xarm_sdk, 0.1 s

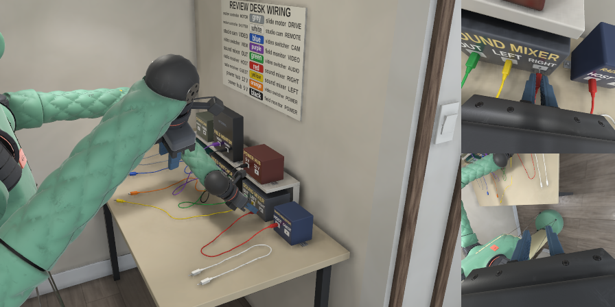R 437 -567 546, 8 52 -85, 16 -85 -50, 30. L 898 -79 52, 71 1 -70, 1 -100 0, 11. Base. Camera 199 -1352 890, 40 83 -39, 90 -44 -1
right.set_servo_cartesian([436.9, -566.6, 545.8, -149.4, -8.7, 5.3])
right.set_gripper_position(232)
left.set_servo_cartesian([898.3, -79.5, 52.0, -179.7, -45.5, 0.7])
left.set_gripper_position(83)
base.move(0.0, 0.0, 0.0)

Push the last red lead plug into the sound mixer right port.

right.set_servo_cartesian([436.8, -566.3, 545.9, -149.4, -8.7, 5.3])
left.set_servo_cartesian([911.5, -79.8, 52.5, -179.9, -45.6, 0.8])
left.set_gripper_position(39)
